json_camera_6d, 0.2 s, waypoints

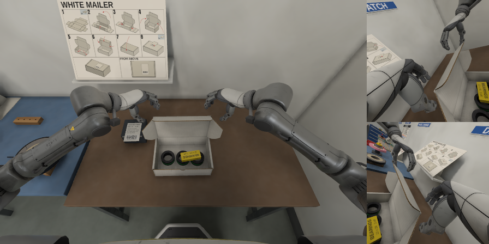R 128 -41 650, -27 47 84, -68 -72 18, 60, tips 12 13 134, 25 88 136, 6 89 135, -12 89 131. L -136 -36 645, 27 46 85, -63 75 -21, 59, tips 12 -13 134, 25 -89 135, 7 -88 136, -12 -89 131. Base. Head 0 52. Camera 759, 0 -62 -79
{"right": {"position": [0.128, -0.041, 0.650], "rotation": [-0.685, 0.519, -0.512, -0.675, -0.716, 0.178], "gripper": 0.060, "thumb": [0.012, 0.013, 0.134], "index": [0.025, 0.088, 0.136], "middle": [0.006, 0.089, 0.135], "ring": [-0.012, 0.089, 0.131]}, "left": {"position": [-0.136, -0.036, 0.645], "rotation": [0.730, 0.476, -0.491, -0.628, 0.750, -0.207], "gripper": 0.059, "thumb": [0.012, -0.013, 0.134], "index": [0.025, -0.089, 0.135], "middle": [0.007, -0.088, 0.136], "ring": [-0.012, -0.089, 0.131]}, "base": [0.000, 0.000, 0.000], "head": [0.000, 0.899]}

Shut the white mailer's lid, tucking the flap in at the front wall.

{"right": {"position": [0.128, -0.039, 0.653], "rotation": [-0.673, 0.533, -0.513, -0.688, -0.706, 0.169], "gripper": 0.059, "thumb": [0.012, 0.013, 0.134], "index": [0.025, 0.089, 0.136], "middle": [0.006, 0.089, 0.135], "ring": [-0.012, 0.089, 0.131]}, "left": {"position": [-0.136, -0.034, 0.648], "rotation": [0.718, 0.492, -0.492, -0.643, 0.741, -0.196], "gripper": 0.059, "thumb": [0.012, -0.013, 0.134], "index": [0.024, -0.089, 0.135], "middle": [0.007, -0.089, 0.136], "ring": [-0.012, -0.089, 0.131]}, "base": [0.000, 0.000, 0.000], "head": [-0.001, 0.899]}
